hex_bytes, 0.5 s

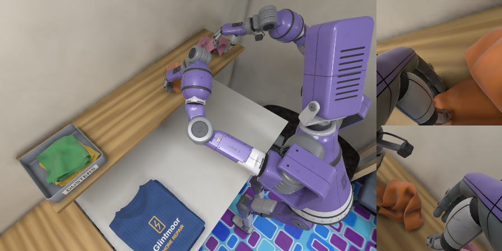R 150 561 804, -30 95 10, -90 -31 30, 28, tips 15 25 125, 21 68 126, 4 69 125, -13 69 121. L -57 681 674, 1 100 5, 100 -1 -10, 28, tips 15 -25 125, 21 -68 126, 4 -69 126, -12 -69 122. Base. Camera 1826, 0 83 56, 100 0 0

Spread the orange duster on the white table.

800800800800800800B3E8008008008008008008008008008008008007FA80183580780B800B5280080080080080080080D80D800800800800800800800
